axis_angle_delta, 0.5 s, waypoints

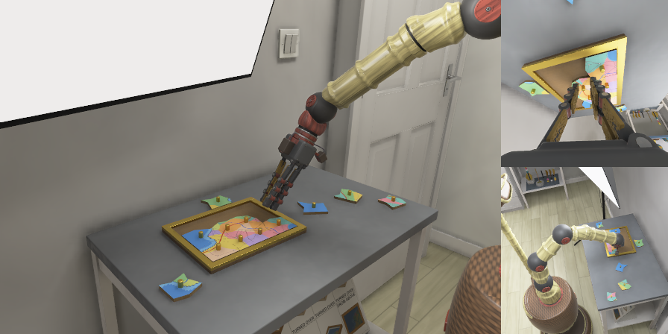R 668 110 77, 28 44 -85, -84 54 0, 24. Base. Camera 188 941 529, 51 -78 -35, -83 -55 1

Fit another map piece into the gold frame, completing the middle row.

position: -8.9 -11.3 -1.1; rotation: -0.08 0.10 -0.99 40.4
base: 0.0 0.0 0.0
